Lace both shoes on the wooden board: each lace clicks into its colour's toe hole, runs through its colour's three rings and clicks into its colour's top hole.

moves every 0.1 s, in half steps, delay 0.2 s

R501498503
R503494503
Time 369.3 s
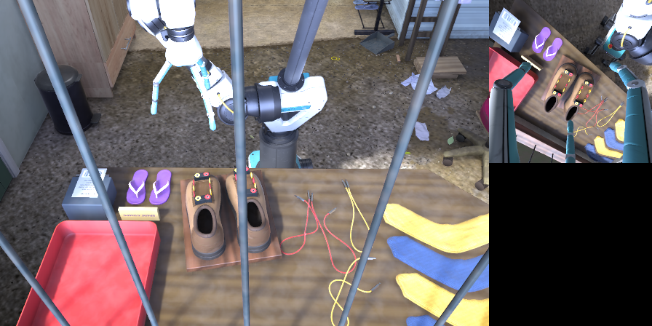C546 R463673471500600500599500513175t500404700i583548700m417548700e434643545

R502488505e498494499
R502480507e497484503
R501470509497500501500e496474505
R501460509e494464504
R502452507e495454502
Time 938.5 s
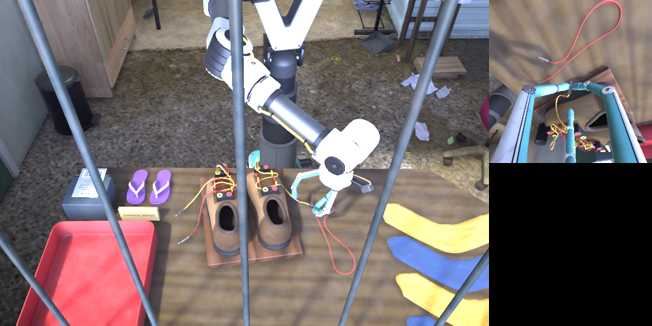C546 R544735434478597513415488449039t500491699i507505699m448530700e490637474

R504554500e514530503
R504554501497500497500
R504552500
R504546501
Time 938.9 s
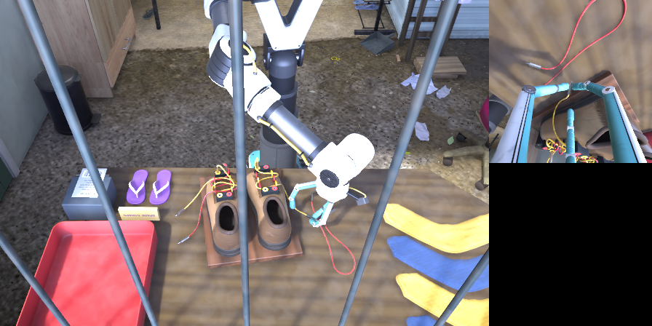C546 R544744433479597512415488450039t500491699i507505699m448530700e492642474

R504538501498500499500
hold
R501510503498500499500
Rt500501501i501499501
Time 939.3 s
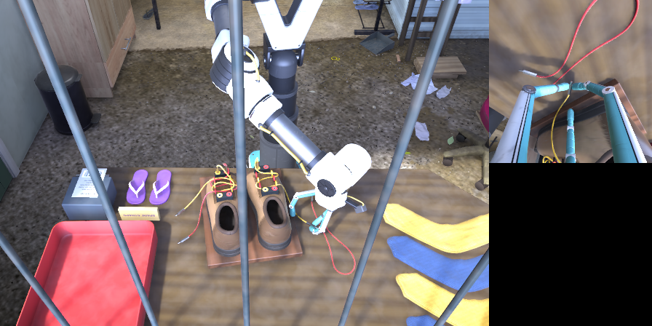C546 R544751433480597511414488450039t500491699i507505699m447530699e493646475

Ri502499502
Rt500502502i502498502m502499501
Rt500503500i500496500m503498501
Rt500504499i498495498m503498502
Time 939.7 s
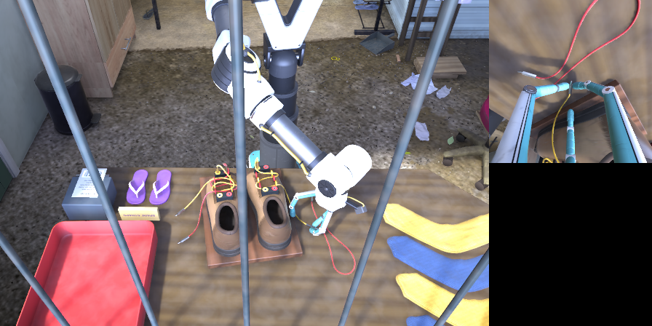C546 R544751433480597511414488450042t500491701i510505701m447531699e493646475

Rt500504497i495495496
hold
hold
hold
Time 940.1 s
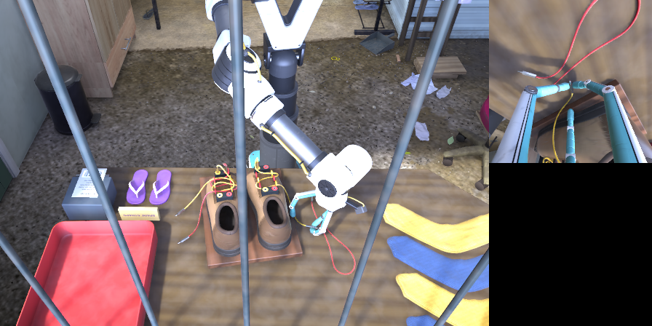C546 R544751433479597511414488450040t500491700i510504700m448530700e494646475

Rt500490500i506504500m518490499
Rt500490499i510506500m520489499
Rt500490499i512507500
Rt500498500i502501500m518490500
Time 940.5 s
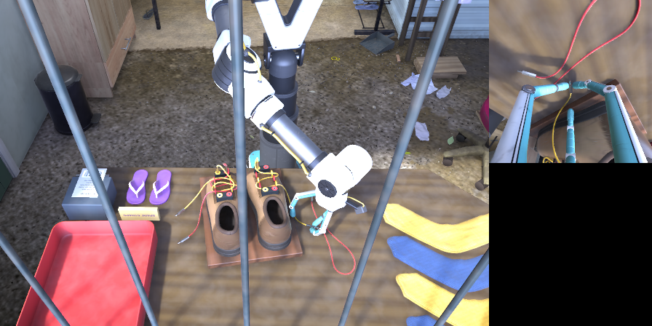C546 R544751433479597512414487450048t500484699i514507699m450529699e494646475

Rt500502501i496498500
Rt500504501i494496500
hold
hold
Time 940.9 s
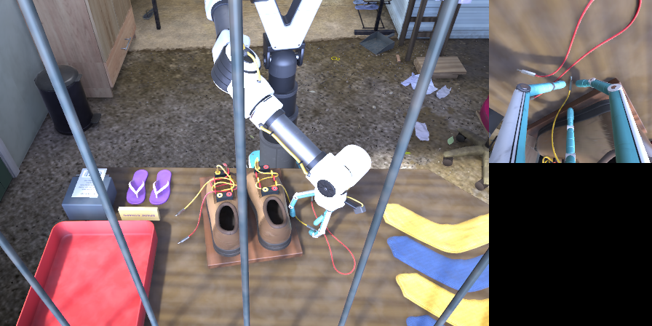C546 R543751433479597512414487450048t500483699i515508699m450528699e494646475

hold
R504492500498488493500
R506476502501474487500
R510448508499454480500
R513422516500438478500m507496499
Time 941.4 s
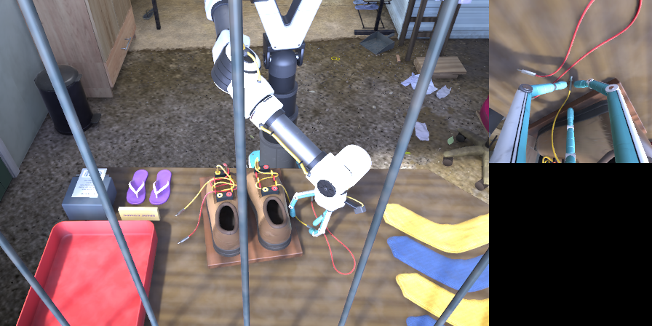C546 R544751433480597511416488447042t500484699i514507699m455525700e492645475

R526396532499426476500i499501500
R539384543498422478500m501499500
R546382548495424479500
R547390546495430481500
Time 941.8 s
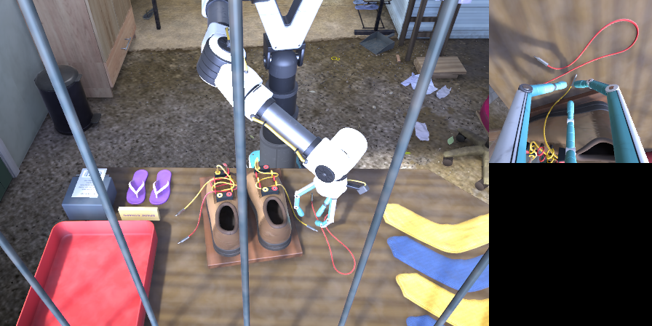C546 R547738436489599505439498421032t500484699i513507699m468518699e481635474

R537412538497446486500
R526438527497462490500e484468502
R515466517500478496500
hold
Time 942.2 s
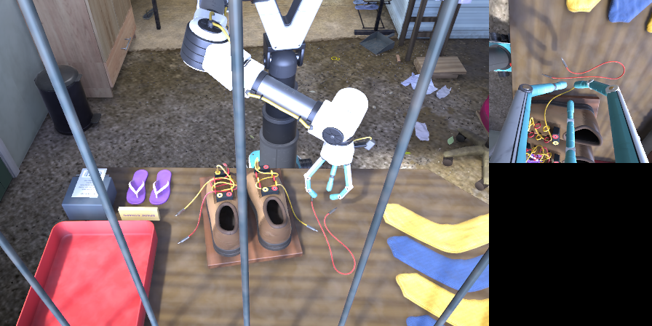C546 R555721442498600500472500404032t500484699i513508699m468518699e475626474

hold
R501496503
hold
hold
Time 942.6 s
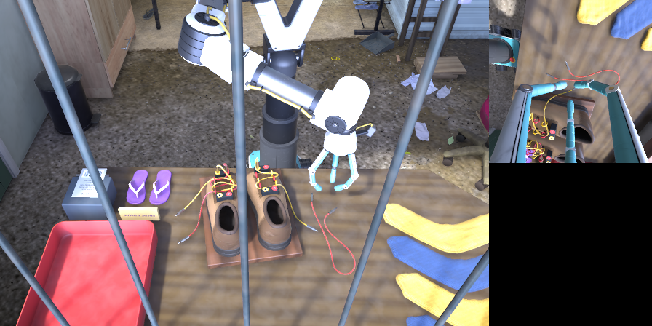C546 R556719443500600500479500402032t500484699i513508699m468518699e475625474

Rt500496502i504502502m497502501
Rt500477506i520512506m485509504
Rt500456505i542524505m467519503
Rt500439500i549528501m463521500
Rt500448495i547527494m466520496
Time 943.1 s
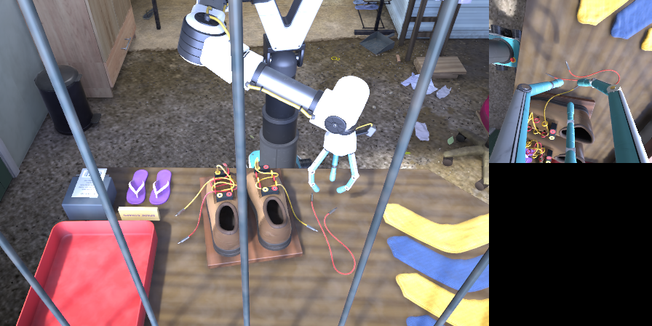C546 R556719443500600500479500402079t500459705i535520705m451528703e475625474

Rt500467494i530517494
Rm490506498
hold
hold
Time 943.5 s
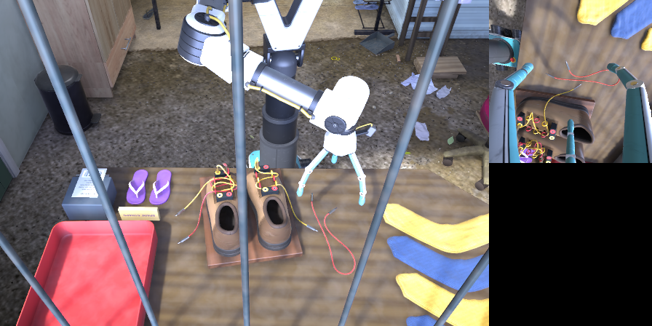C546 R556719443500600500479500402175t500404700i582547700m417548700e475625474

Rt500504499i496498500m505497500
Rt500520505i481489506m520489506
Rt500524506i479488506m521488506
Rt500524505i479488505m521488505
Rt500524503i479488503m521488503
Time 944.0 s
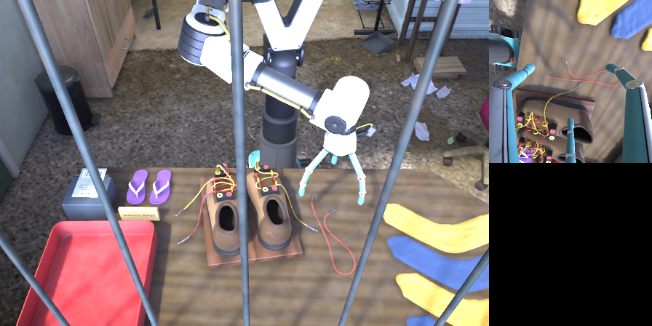C546 R556719443500600500479500402142t500422704i567539705m433539704e475625474

Rt500524502i479488502m521488502
Rt500524500i479488500m521488500
Rt500523499i480489499m520488499
Rt500518498i485491498m516491498
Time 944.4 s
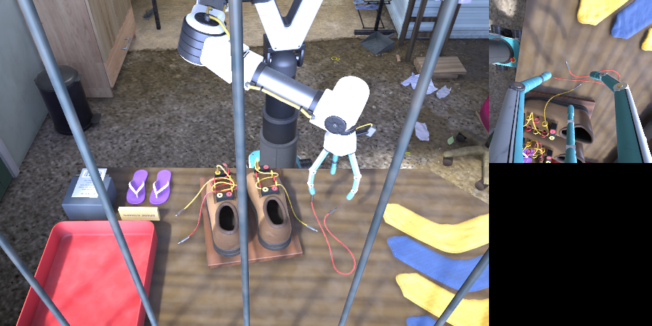C546 R556719443500600500479500402080t500454707i541523707m459524707e475625474

Rt500513497i488493497m512493497
Rt500509497i492495497m508495497
Rt500508496i493496496m507496496
Rt500507496i494497496m506496496
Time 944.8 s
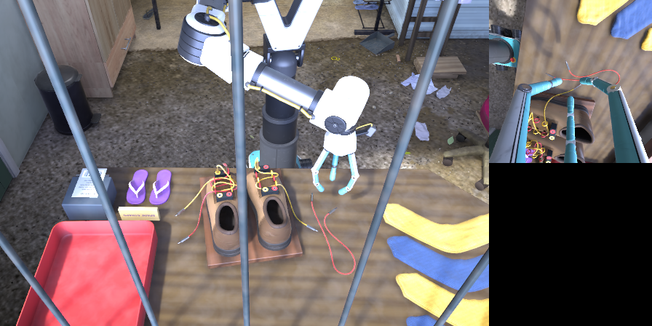C546 R556719443500600500479500402039t500475703i523513704m478513704e475625474

Rt500505497i495497497m505497497
R501506503t500483486i514508483m486508483
R501520503t500487470i510506469m489506470
R501546503t500493471i507504471m493504471
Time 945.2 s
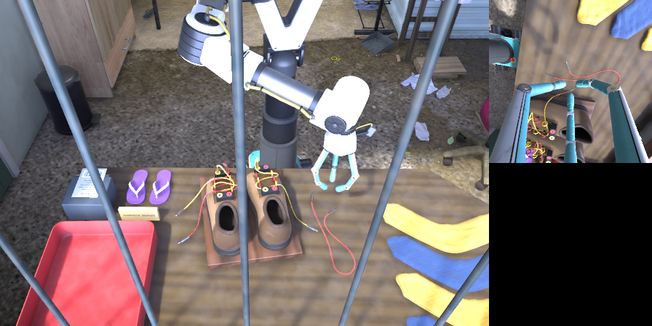C546 R556719443500600500479500402031t500477696i519511696m482511696e475625474

R502580501t500506483i497498484m503498484
R502606501t500510496i492496496m508496496
R502620501t500511500i490494500m510495500
R501610503t500503499i497498499m503498499
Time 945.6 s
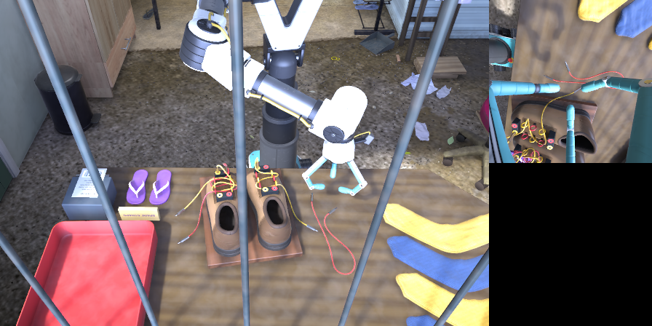C546 R556730443500600500479500402037t500475668i522513668m478512668e476631474

R501584503t500509495i489493494m511493494
R501552503t500501500i499499500m501499500
R501526503t500507497i492496497m508496497
Rt500499503i502502503m498502503
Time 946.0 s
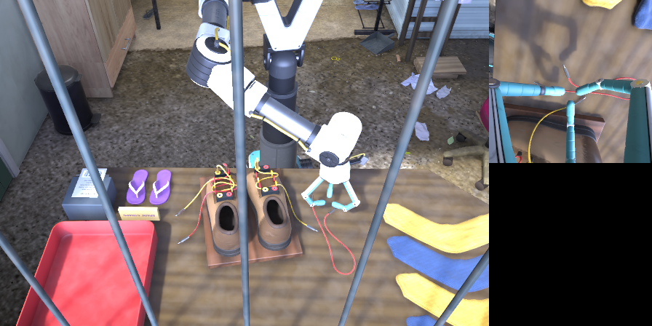C546 R556746443500600500479500402014t500485665i511506664m489506664e479641474

Ri502501502m498501502
hold
hold
R501508503
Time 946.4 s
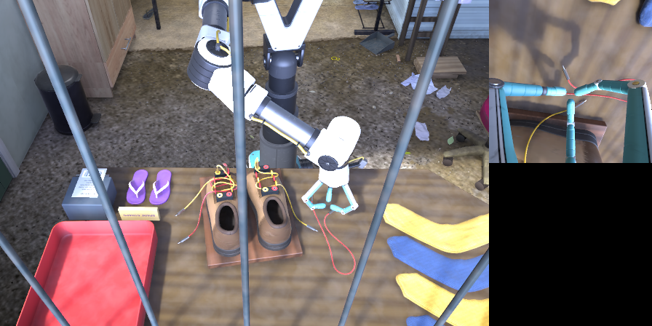C546 R556747443500600500479500402018t500484668i513508667m487508667e479641474

R503520503
R502542505
R502556505
R501556503
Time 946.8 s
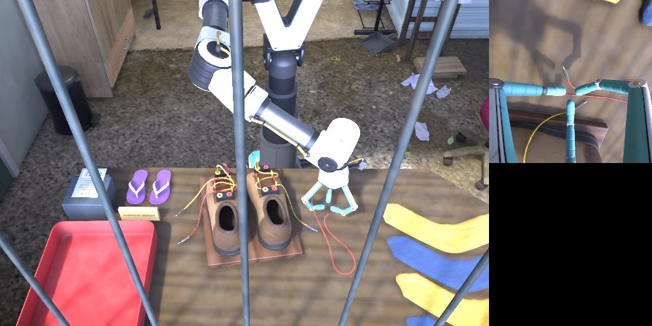C546 R556751443500600500479500402019t500484668i514508667m486508667e480643474

R501546503e511524504
R501532503498502499500
R501522503
hold
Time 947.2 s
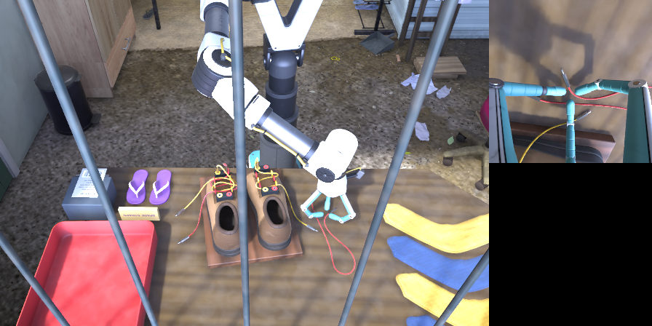C546 R556759443500600500479500402019t500484668i514508667m486508667e482648475

hold
hold
Rt500505500i496498500m504498500
R502500501
Rt500505500i496498500m504498500
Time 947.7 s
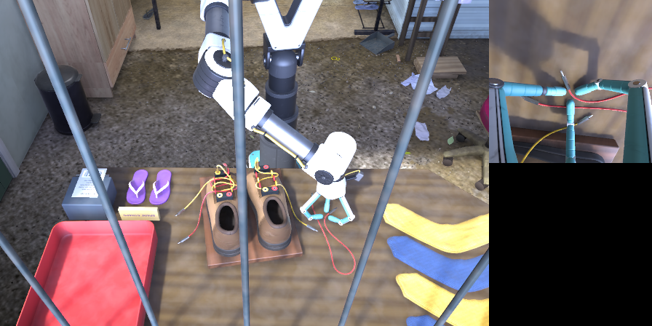C546 R556761444500600500478500402018t500485667i514508667m486508667e482648475

Rt500504501i496498500m504497500
Rt500504501i496498500m504497500
Rt500504501i496498500m504498500
Rt500504501i496497500m504498500
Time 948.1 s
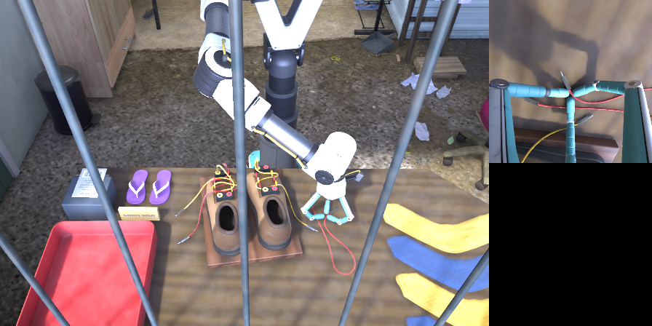C546 R556761444500600500478500402005t500492667i508505667m492504667e482648475

Rt500505501i495497500m505498500
Rt500505500m505497499
Rt500501499i499499498m506497498
Rt500506496i493495495m507496495
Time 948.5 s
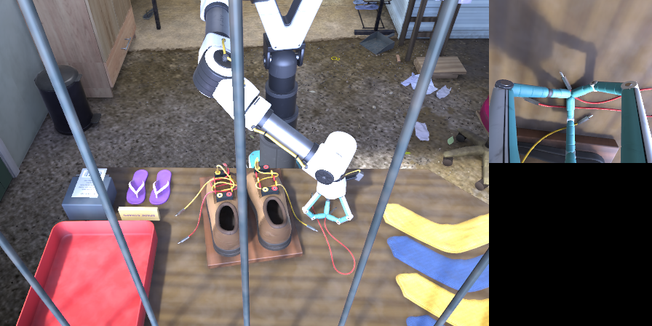C546 R556760444500600500478500402001t500494669i506504669m494504669e482648475

Rt500513491i484490488m515491488
Rt500520486i476486482m523487482
Rt500521485i475485480m525486480
hold
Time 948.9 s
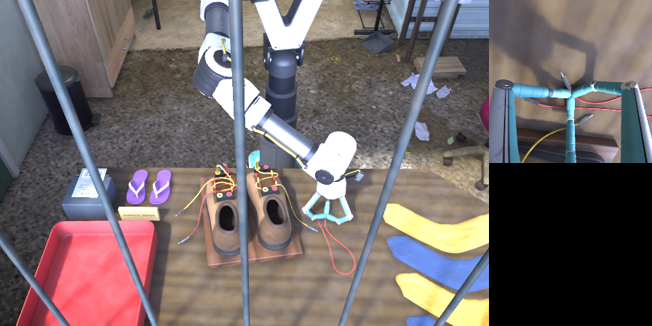C546 R556761444500600500478500402000t500495667i506504668m495503668e482648475

hold
Rm524486481
hold
hold
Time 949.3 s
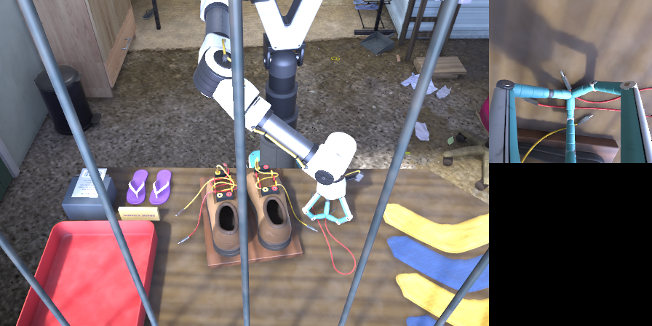C546 R556761444500600500478500402000t500496666i506503667m495503667e482648475

hold
R501494503
R501486503
R501470503
R503450503
R503434503
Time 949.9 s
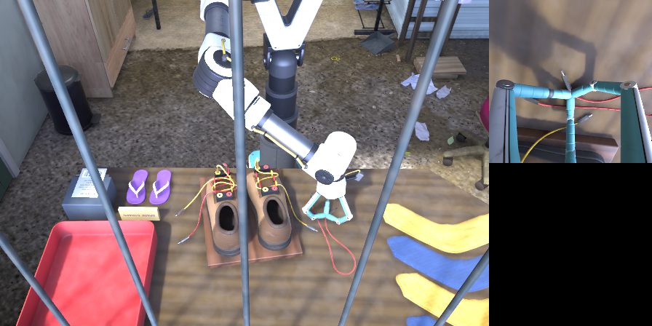C546 R556759444500600500478500402000t500496666i506503667m495503667e481647475

R502424501
R499428502
R501442503
R501462503
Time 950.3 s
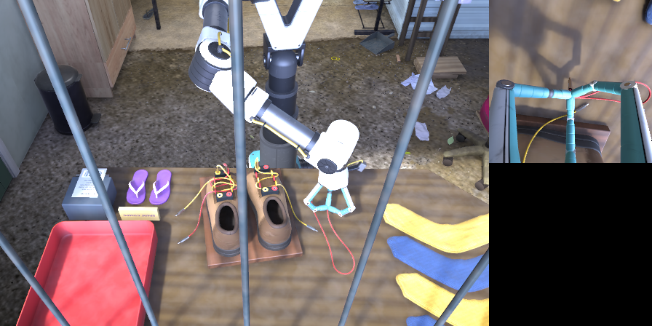C546 R556748443500600499478499402000t500496666i506503667m495503667e479641474

R502480501502500501500
hold
hold
hold
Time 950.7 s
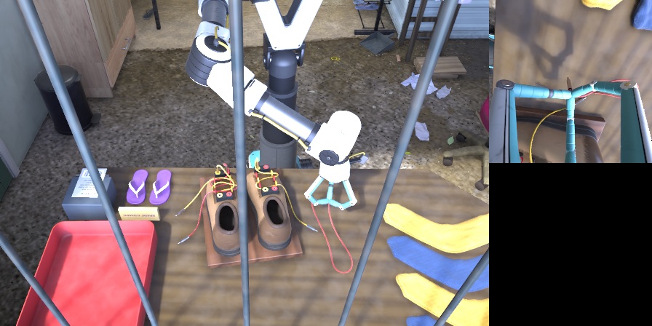C546 R556743443500600500478500402000t500496666i506503667m495503667e478638474

R500484506497498503500
R497464507495498507500
R493430512491496512500
R490400520487496516500
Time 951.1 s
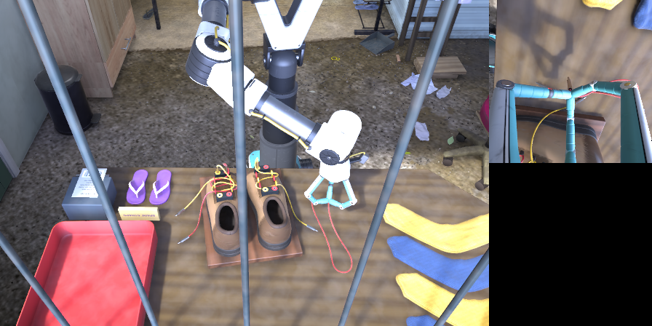C546 R555741444499600499479499402000t500496666i506503667m495503667e478637474

R487374523485494522500
R484362526484494526500e515390510
R484356526483494528500
R484356526483494528500
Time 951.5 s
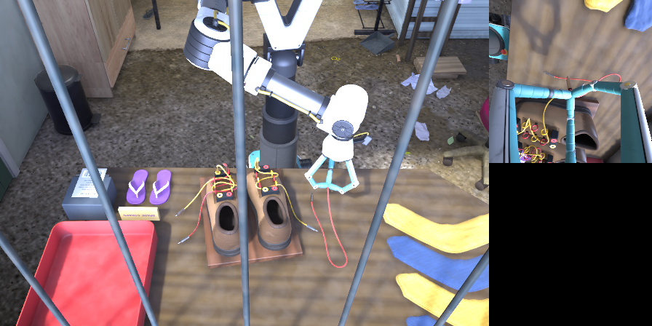C546 R552723446488599491483489402000t500496666i506503667m495503667e479622474

R486356525483494528500
R486356525483494528500
R489356522483494528500
R490358520485494528500
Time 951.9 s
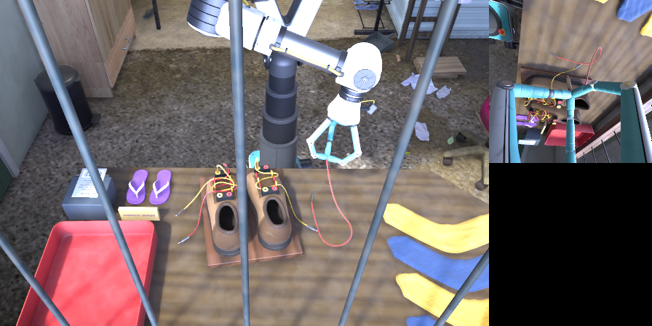C546 R549699449474594479489476404000t500496666i506503667m495503667e483604478

R491358518485494528500
R493360517485494528500e536414544
R494360515485494528500e541412550
R496360516485494528500e546402565
